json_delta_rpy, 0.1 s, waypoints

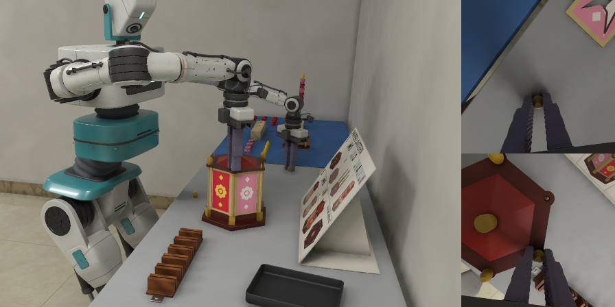R 481 -96 191, 0 0 -100, 70 -71 0, 16. L 510 485 17, 0 0 -100, 85 -53 0, 15. Base. Camera 869 -1168 559, -33 90 -28, 93 36 3

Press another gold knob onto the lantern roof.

{"right": {"position": {"x": -0.1, "y": 0.4, "z": 0.6}, "rotation": {"roll": 0.0, "pitch": 0.3, "yaw": 0.0}, "grip": 0.00}, "left": {"position": {"x": -0.4, "y": -0.4, "z": -0.4}, "rotation": {"roll": 0.0, "pitch": 0.1, "yaw": 0.0}, "grip": 0.00}, "base": {"forward": -0.1, "left": 0.0, "turn_left": 0.0}}
